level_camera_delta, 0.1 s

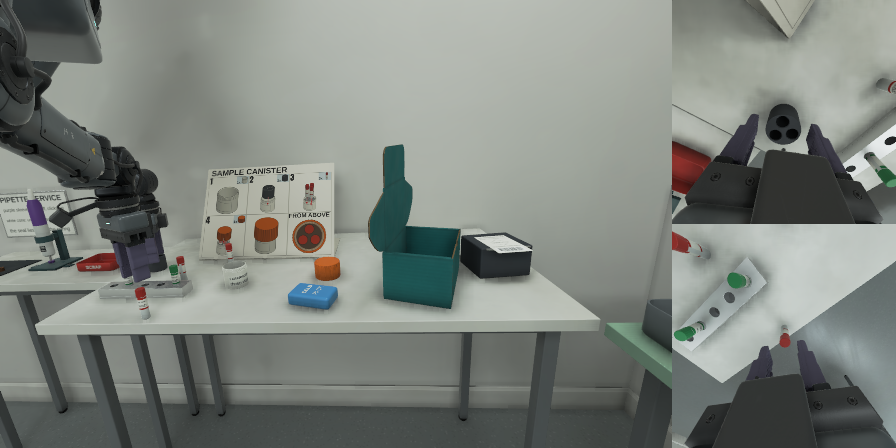R -416 228 584, 0 100 0, 85 0 -53, 38. L -540 284 858, 0 100 0, 34 0 -94, 70. Base. Camera 330, -2 25 97, 100 6 0

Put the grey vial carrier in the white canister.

R500500500 L500502500500500500500 B500500500
